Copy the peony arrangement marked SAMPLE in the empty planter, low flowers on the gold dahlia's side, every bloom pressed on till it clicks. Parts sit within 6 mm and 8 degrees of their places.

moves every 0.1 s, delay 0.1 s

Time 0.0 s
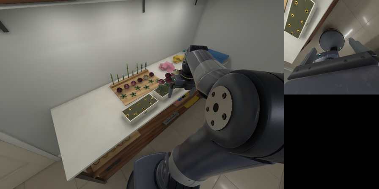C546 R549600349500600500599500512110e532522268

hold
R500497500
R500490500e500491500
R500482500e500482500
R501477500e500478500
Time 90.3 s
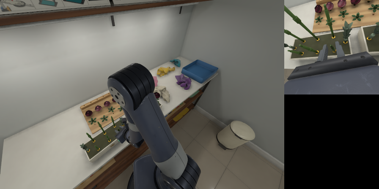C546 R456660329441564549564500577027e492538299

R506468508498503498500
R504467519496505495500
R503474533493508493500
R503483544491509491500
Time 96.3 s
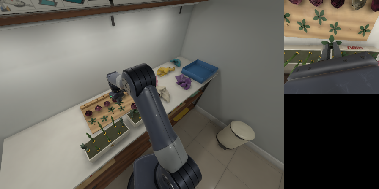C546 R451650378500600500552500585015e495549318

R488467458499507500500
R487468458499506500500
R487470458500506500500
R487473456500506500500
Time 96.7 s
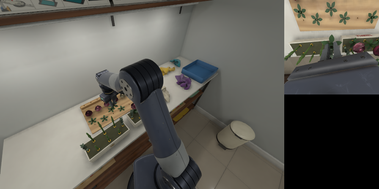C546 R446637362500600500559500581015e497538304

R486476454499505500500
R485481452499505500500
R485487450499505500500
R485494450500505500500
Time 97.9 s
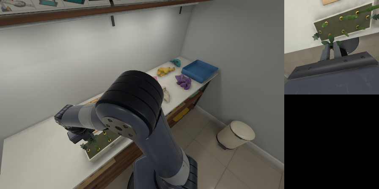C546 R428638304501600500574499567015e493532280

hold
R501500500
hold
hold
hold
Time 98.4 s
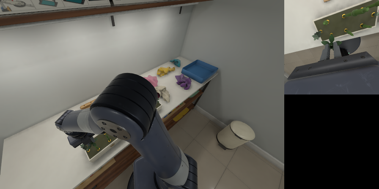C546 R427643301500600500575500567015e491533279

hold
R501500501
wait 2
R501499500
hold
R501506500
R501519500
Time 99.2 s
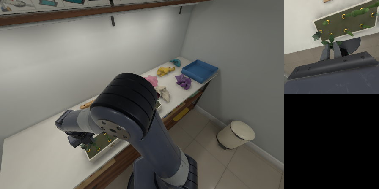C546 R427644301500600500575500567015e491533280

R501527500
R502526500
R501519500
R501513500
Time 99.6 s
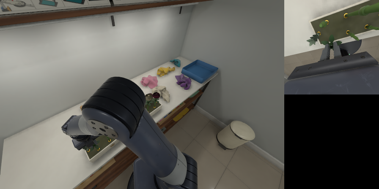C546 R427655301500600500575500567015e485536281

R501510499
R501509499
R501507500
hold
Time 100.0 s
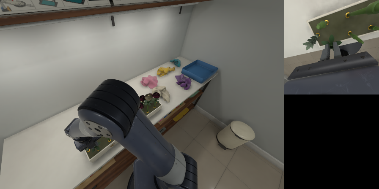C546 R427659301500600500575500567015e482538282

hold
hold
R501507500
R501514500
R501516500
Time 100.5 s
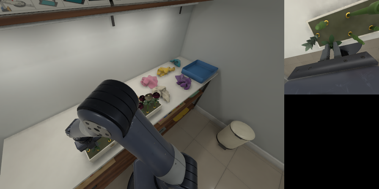C546 R427660301500600500575500567015e481539283

R501513500
R501508500
R501502500500500500513
hold
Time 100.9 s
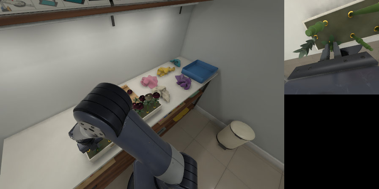C546 R427667301500600500575500567015e478542284

hold
hold
R501497500
R501486500
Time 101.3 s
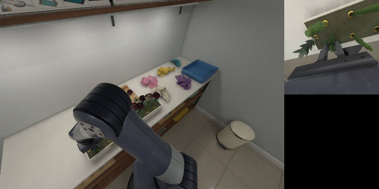C546 R427667301500600500575500566028e478542284

R501475500
R500469501
R500468504
R499463512500501500500
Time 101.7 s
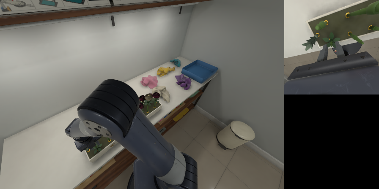C546 R427658302500600500575500567028e483538282

R498457520500502500500
R498455525
R497456528500502500500
R496463534500502500500
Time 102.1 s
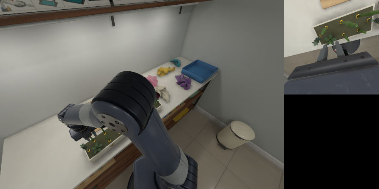C546 R426642308500600500576500565028e491533282

R495472541500502500500
R494493545500502499500
R494511547
R495527544500501500500
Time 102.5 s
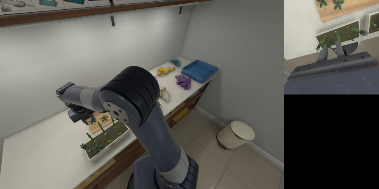C546 R423628326500600500578500563028e491535289

R496536538
R496541534
R497543531
R497545529
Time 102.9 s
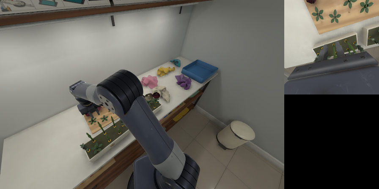C546 R421643344500600499578500562028e482545301

R497545528
R497544527
R498542525
R498534519
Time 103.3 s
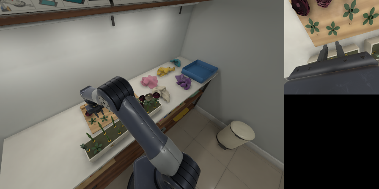C546 R419660355501600499578500562028e475559312

R499524513
R499512507501499501500
hold
R501499499
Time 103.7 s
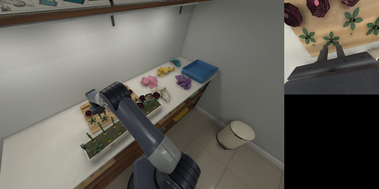C546 R418674363500600500578500562028e472568317

hold
hold
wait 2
R501498499
hold
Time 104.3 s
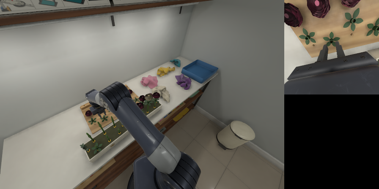C546 R418674363500600500578500563028e472568317

hold
hold
R501511499
R501522499
R500524499
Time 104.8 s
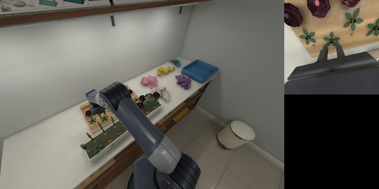C546 R418676363500600500578500563028e472569318

R500517499500500500500
R501509499
hold
hold
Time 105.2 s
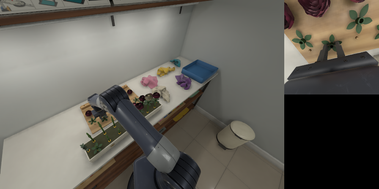C546 R418684363500600500578500563028e470574319

R501499500500500500472
hold
hold
R501499499
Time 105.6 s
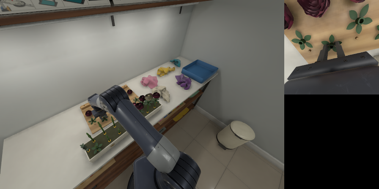C546 R418685363500600500578500563028e470574319

hold
hold
hold
hold
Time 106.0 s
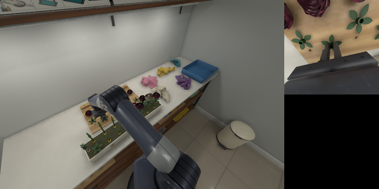C546 R418685363500600500578500563015e470574319

R501497499
R501489499
R501479499
R503472496
R505468492
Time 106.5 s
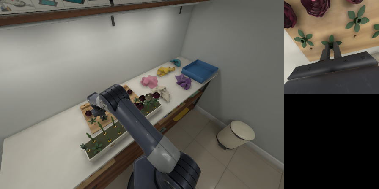C546 R418680363500600500578500563015e471571318

R507461486
R509455483
R510451481
R510451480
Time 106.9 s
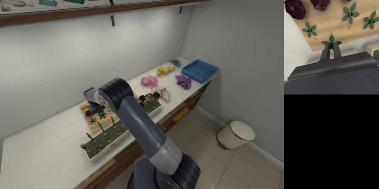C546 R421664358500600500578500563015e476559312

R510451480
R510452480
R512453478
R513456475
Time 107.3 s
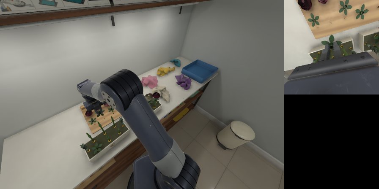C546 R425642349500600500578500563015e485545303

R516461469
R519469463500499500500
R522482457500498500500
R523496455499498499500
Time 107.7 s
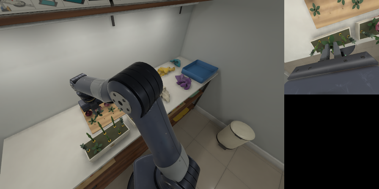C546 R431625336500600501577500563015e496533291

R521511458499498500500
R518523464500498500500
R513525476500498500500
R508522487
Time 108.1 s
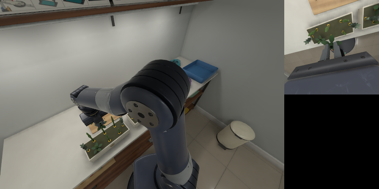C546 R440629318500600501575500566015e504528282

R504513494
hold
hold
hold
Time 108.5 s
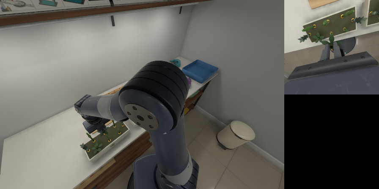C546 R442636314500600500575500566015e503528281

hold
R501500501
hold
R501500501
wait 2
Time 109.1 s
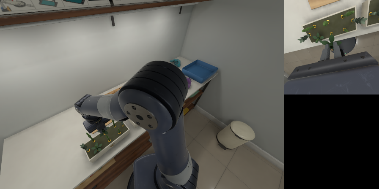C546 R441636315500600500575500566015e503528281

hold
R502513500
R502526500
R501528500
R501523499
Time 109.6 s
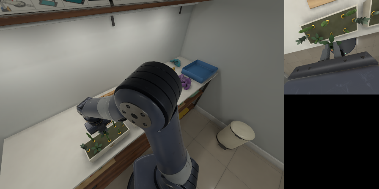C546 R442642315500600500575500566015e500529283

R501516499
R501511500
R501510500
R501508500
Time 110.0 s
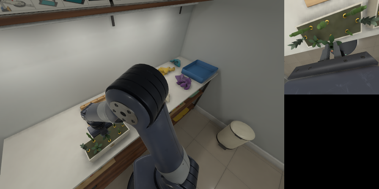C546 R442650315500600500575500566015e495532286

R501504500
hold
hold
R501507500
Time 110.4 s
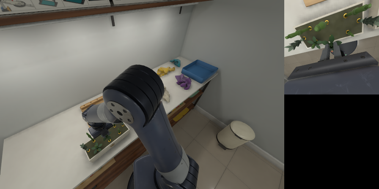C546 R442652315500600500575500566015e494533286

R501514500
R501516500
R501513500
R501508500
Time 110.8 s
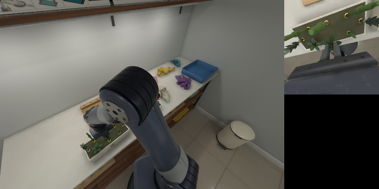C546 R442656315500600500575500566015e491535288

R501502500500500500513
hold
hold
hold
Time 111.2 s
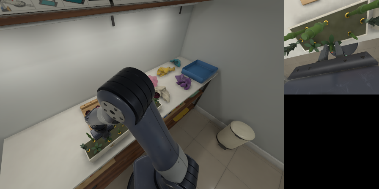C546 R442659315500600500575500566024e490535289

R501497499
R501487499
R501475500
R502469504500499500500
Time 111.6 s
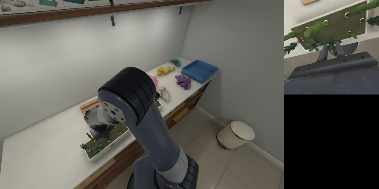C546 R442657315500600500575500566028e491534288

R504469509500497500500
R509471520500494500500
R514472532500492500500
R518476540500489500500
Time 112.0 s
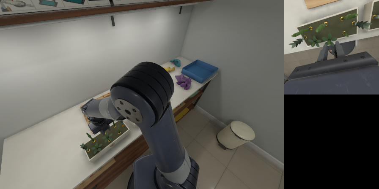C546 R443644320500600500571500570028e499530286

R519481545500487500500
R520489547500487500500
R521497548500486500500
R521502549500485499500
